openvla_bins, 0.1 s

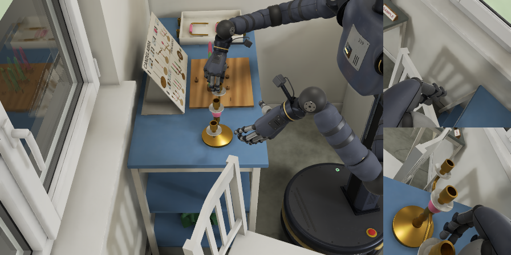R 110 -171 1759, 6 69 72, -44 67 -60, 36, tips 15 21 124, 24 72 125, 7 72 125, -10 40 66, -21 39 59. L 177 -27 1323, -36 -13 92, 61 -78 12, 96, tips 15 12 123, 21 -106 124, 4 -106 125, -13 -107 122, -28 -104 102. Base. Camera 1332, -6 -70 -72

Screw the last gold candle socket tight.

128 128 128 125 100 99 96 128 128 128 128 128 128 128 128 128 128 128 128 128 128 128 128 128 128 128 128 128 255 128 128 128 128 128 128 128 128 128 128 128 128 128 128 128 128 128 128
